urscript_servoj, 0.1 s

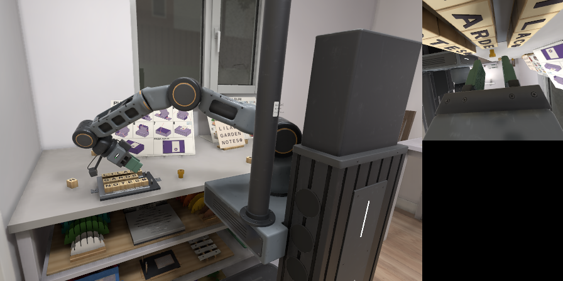R joints -61 61 59 -22 104 -26, 353 384 814, 0 -75 -67, 100 1 -1, 35. Torso joints 388. Base. Camera -454 525 1119, 85 -47 -26, -48 -88 3
servoj([-1.0608, 1.0591, 1.0309, -0.3838, 1.8087, -0.4610])
rq_move(159)
set_torso([0.388])
set_base([0.000, 0.000, 0.0000])

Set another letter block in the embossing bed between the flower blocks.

servoj([-1.0596, 0.9908, 1.0333, -0.3828, 1.8550, -0.4604])
set_base([0.000, 0.000, -0.0003])
